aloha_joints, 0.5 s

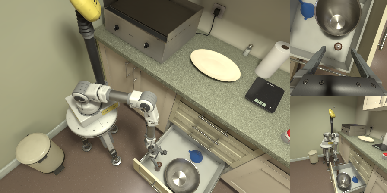R joints -38 76 -14 100 -28 -20 -138, 482 219 266, 34 16 -93, 41 -91 -1, 80. Torso joints 133. Camera 657 -113 1560, -43 38 -82, 62 78 4
[-0.666, 1.323, -0.249, 1.753, -0.488, -0.348, -2.414, 1.00, 0.133]

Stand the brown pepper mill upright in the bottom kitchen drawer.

done
